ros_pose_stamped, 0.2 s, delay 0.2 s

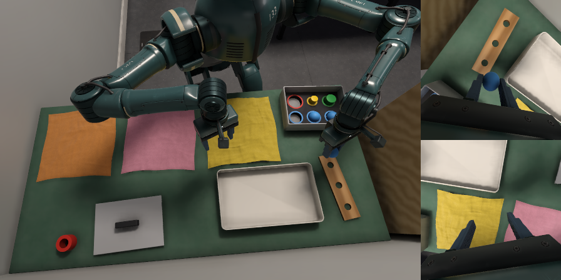R 368 -244 146, 18 0 -98, 0 -100 0, 70. L 545 68 102, 29 -1 -96, 5 -100 3, 34. Base. Camera 575 -362 798, -31 14 -94, 44 90 -1
right_pose: {position: {x: 0.3684, y: -0.2441, z: 0.1457}, orientation: {x: 0.996, y: 0.002, z: 0.088, w: 0.002}}
right_gripper: {position: 0.0701}
left_pose: {position: {x: 0.5446, y: 0.0682, z: 0.1021}, orientation: {x: 0.989, y: 0.026, z: 0.145, w: 0.010}}
left_gripper: {position: 0.0344}
base: {forward: 0.0000, left: 0.0000, turn_left: 0.000}

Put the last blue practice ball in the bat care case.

right_pose: {position: {x: 0.3684, y: -0.2441, z: 0.1457}, orientation: {x: 0.996, y: 0.002, z: 0.089, w: 0.002}}
left_pose: {position: {x: 0.4690, y: 0.0720, z: 0.1038}, orientation: {x: 0.995, y: 0.064, z: 0.077, w: 0.004}}
left_gripper: {position: 0.0324}
base: {forward: 0.0000, left: -0.0001, turn_left: 0.000}
